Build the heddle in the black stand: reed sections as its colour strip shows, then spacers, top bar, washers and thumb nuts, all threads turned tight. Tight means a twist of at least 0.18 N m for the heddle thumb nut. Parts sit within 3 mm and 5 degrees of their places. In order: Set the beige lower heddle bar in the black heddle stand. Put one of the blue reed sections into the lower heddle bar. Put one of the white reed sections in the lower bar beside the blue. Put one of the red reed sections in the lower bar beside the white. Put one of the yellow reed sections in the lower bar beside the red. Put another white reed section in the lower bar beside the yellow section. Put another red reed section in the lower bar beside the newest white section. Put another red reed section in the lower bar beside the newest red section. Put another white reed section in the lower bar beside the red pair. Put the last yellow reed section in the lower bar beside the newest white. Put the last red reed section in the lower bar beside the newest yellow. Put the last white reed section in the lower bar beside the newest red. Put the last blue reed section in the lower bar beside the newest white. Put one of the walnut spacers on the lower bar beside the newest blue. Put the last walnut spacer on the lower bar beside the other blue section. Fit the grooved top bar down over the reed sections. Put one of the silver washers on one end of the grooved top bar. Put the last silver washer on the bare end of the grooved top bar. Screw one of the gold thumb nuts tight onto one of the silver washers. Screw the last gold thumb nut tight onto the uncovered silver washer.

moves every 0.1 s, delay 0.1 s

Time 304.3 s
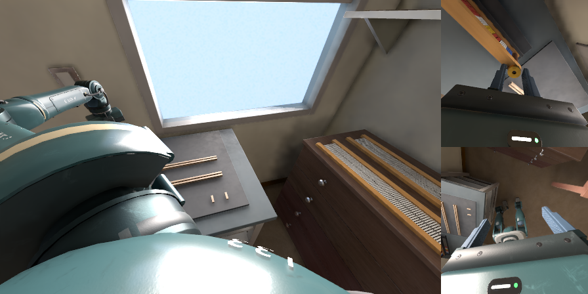C542 R590524264500600500568500427110e594483189 L387605377500600500552500586033e393540303 E547542

L500500500501444500500
L500500500501444500500
L500500500500445500500e500499500
L500500500500445500500
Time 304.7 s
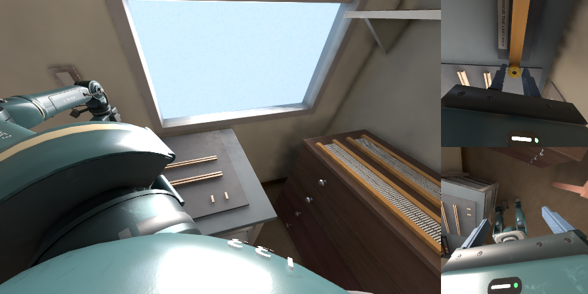C542 R590524264500600500568500427110e594482189 L387605377500600500473500596033e393539303 E547542

L500500500500445501500
L500500500500445501500e501497501
Re499503501 L500500500501445500500
L500500500501445500500e499501499
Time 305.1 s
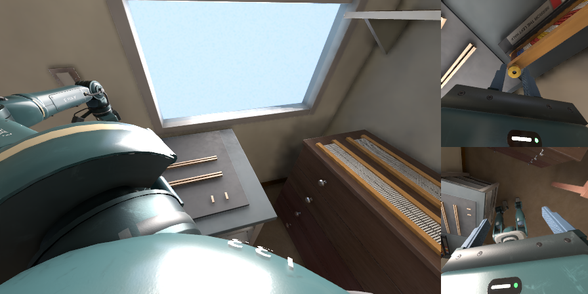C542 R590523264499600500568500427110e593482190 L387604377500600500411500546033e393537303 E547542

L500499500500445500500
L500501500500444500500
L500500500500445500500e500500499
L500500500500445501500
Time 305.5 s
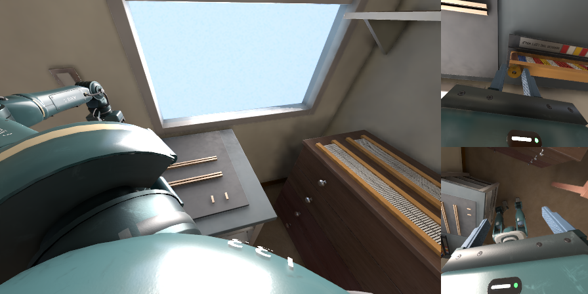C542 R590525264500600500568500427110e594483189 L387605377500600500405500467033e393538303 E547542

L500500500500445501500
L500500500501445500500
L500500500501445500500e500499500
L500500500500445500500
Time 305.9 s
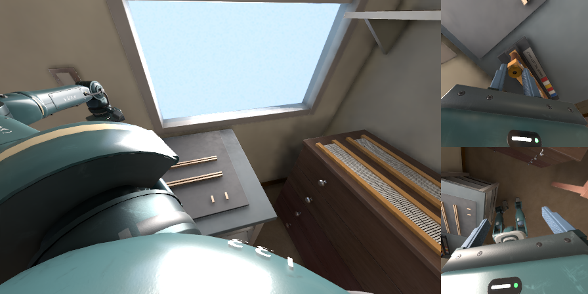C542 R590524264500600500568500427110e594483189 L387605377500600500459500409033e393536303 E547542

L500500501500445500500
L500499500500444500500e500499500
L500500500500445500500
L500500500500445501500
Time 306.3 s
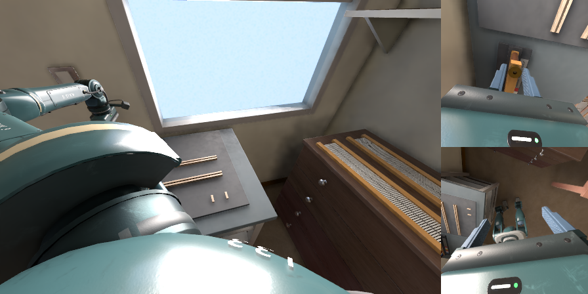C542 R590524264500600500568500427110e594482189 L387604377500600500538500408033e393535303 E547542

L500500500500445501500
L500500500501451500500e500498499
L500500500501461500500
L500500500500475500500
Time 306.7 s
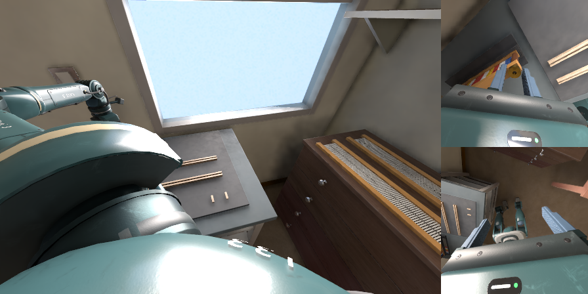C542 R590524264499600500568500427110e594483189 L387604377500600500591500458033e394533304 E547542

L500500500500489500500
hold
hold
hold
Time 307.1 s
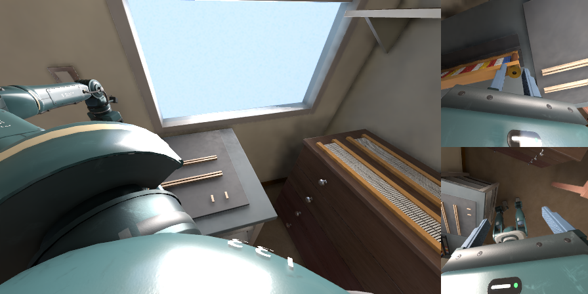C542 R590523264500600500568500427110e594482190 L387604377500600500596500473033e394533304 E547542

L500500500500500500485
hold
hold
hold
L500500500500506500500
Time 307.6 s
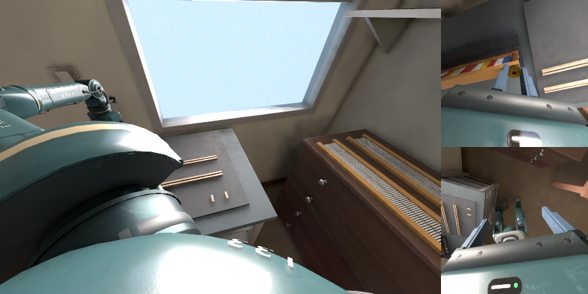C542 R590523264500600500568500427110e594482189 L387604377500600500596500473025e394533304 E547542

L500500500500517500493
L500500500499531500504e500503499
L500500500499544500500
L500500500499552500500e499506498
